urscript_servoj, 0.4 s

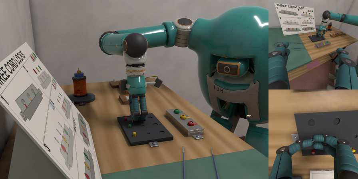R joints 98 60 -60 102 85 -95 10, 524 -161 10, 1 0 -100, 60 80 0, 1, tips 0 -11 129, 12 8 130, -12 8 130. L joints 42 52 38 117 -69 90 -112, 452 270 216, 36 -87 -33, -91 -41 8, 126, tips 0 75 145, 12 -74 147, -12 -74 147. Torso joints 354. Base. Camera 1120 312 338, -75 -60 -29, -62 78 -2
servoj([1.7114, 1.0482, -1.0449, 1.7811, 1.4894, -1.6562, 0.1691]) # right
rq_move(252) # right
set_thumb([0.000, -0.011, 0.129]) # right
set_index([0.012, 0.008, 0.130]) # right
set_middle([-0.012, 0.008, 0.130]) # right
servoj([0.7354, 0.9075, 0.6686, 2.0427, -1.2036, 1.5635, -1.9521]) # left
rq_move(0) # left
set_thumb([0.000, 0.075, 0.145]) # left
set_index([0.012, -0.074, 0.147]) # left
set_middle([-0.012, -0.074, 0.147]) # left
set_torso([0.354])
set_base([0.000, 0.000, 0.0000])

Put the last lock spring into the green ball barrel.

servoj([1.7134, 1.0511, -1.0431, 1.7823, 1.4926, -1.6602, 0.1682]) # right
rq_move(255) # right
set_thumb([0.000, -0.010, 0.128]) # right
set_index([0.012, 0.007, 0.130]) # right
set_middle([-0.012, 0.007, 0.130]) # right
